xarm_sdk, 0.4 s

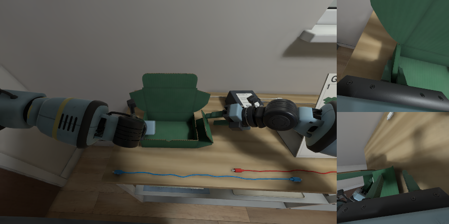R 542 -169 62, 41 64 -65, 1 -72 -70, 53. L 530 116 24, 65 0 -76, 2 -100 1, 9. Base. Camera 221 3 453, 67 3 -74, 4 -100 0
right.set_servo_cartesian([541.6, -169.2, 62.2, -132.9, -17.5, -17.1])
right.set_gripper_position(411)
left.set_servo_cartesian([529.5, 115.6, 24.5, 179.2, -40.5, 1.6])
left.set_gripper_position(72)
base.move(0.0, 0.0, 0.0)

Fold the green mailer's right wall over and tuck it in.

right.set_servo_cartesian([542.4, -132.5, 64.2, -133.0, -17.5, -17.1])
left.set_servo_cartesian([530.2, 116.4, 18.7, 179.0, -42.2, 1.7])
left.set_gripper_position(52)
